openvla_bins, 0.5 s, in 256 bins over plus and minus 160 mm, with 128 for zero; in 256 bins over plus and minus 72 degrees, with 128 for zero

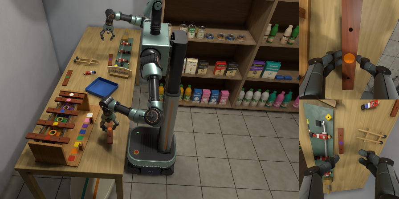R -373 -534 2045, -24 63 74, -96 -5 -27, 47, tips 0 -33 145, 12 31 147, -12 32 147. L -265 193 1552, -4 73 68, 99 -5 12, 31, tips 0 25 145, 12 -23 146, -12 -23 146. Base. Camera 1260, 5 -74 -67

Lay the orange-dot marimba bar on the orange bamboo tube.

128 128 128 128 128 128 96 128 128 128 128 128 128 128 128 128 69 77 54 134 117 115 32 128 128 128 128 128 128 128 128 128 128 128 128
